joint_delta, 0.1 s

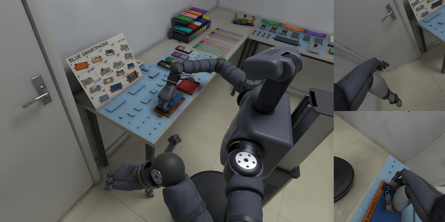R joints 71 55 -67 111 103 -69 -28, 453 -142 34, -7 1 -100, 16 99 0, 16, tips 17 24 106, 17 68 107, 6 43 74, -10 40 66, -21 39 59. L joints 84 100 -46 126 96 -87 29, 365 405 219, 0 0 -100, -100 0 0, 96, tips 15 12 123, 21 -106 124, 4 -106 125, -13 -107 122, -28 -104 102. Torso joints 539. Base. Camera 203 635 800, 23 -68 -69, -93 -37 7

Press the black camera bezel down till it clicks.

R497511499528463522511496t501503500i500497501m500500500r500501500l501500500 B500500500
